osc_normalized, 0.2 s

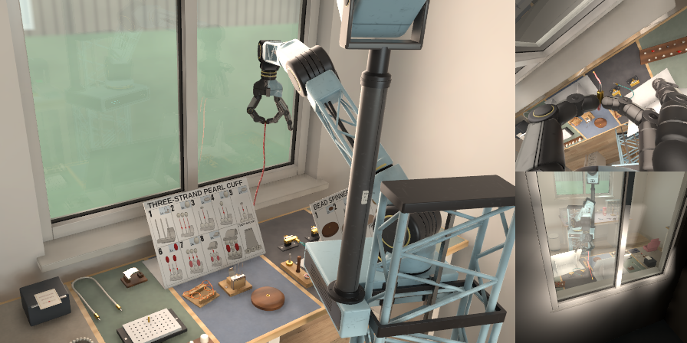R 852 196 445, -1 1 -100, -21 -98 0, 2, tips 0 -15 158, 30 96 176, 0 11 160, -30 96 176. Camera -957 645 1054, 89 -21 -40, -21 -98 4

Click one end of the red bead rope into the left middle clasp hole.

[-0.002, 0.030, -0.004, 0.003, -0.004, 0.008, 1.00, 0.000, 0.000, 0.000, 0.000, 0.000, 0.000, 0.000, 0.000, 0.000, 0.000, 0.000, 0.000]
